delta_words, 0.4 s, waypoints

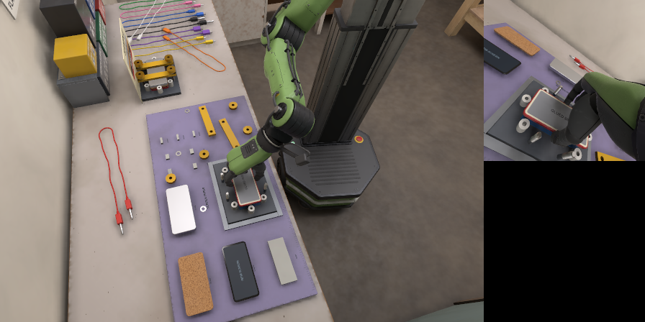R 8 670 339, -2 100 -2, -96 -2 -26, 36, tips 14 11 124, 15 81 125, 7 45 63, -10 43 56. Base. Camera 728, 0 86 51, 100 -1 0

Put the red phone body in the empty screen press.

R left 1 down 5 tipaway 0 close 15t500511499i501489499m500500500r500500500 B500500500
